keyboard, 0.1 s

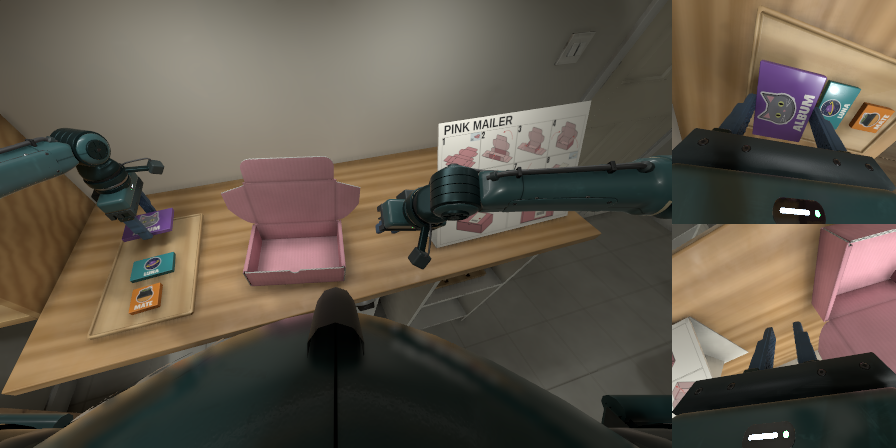R 113 417 339, -25 88 41, -97 -20 -16, 26. L -463 458 392, -1 100 0, 33 1 -94, 73. Base. Head 0 50. Camera 531, 0 77 64, 100 0 0

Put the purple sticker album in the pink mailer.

L> d7 r3 s12 e2 x3
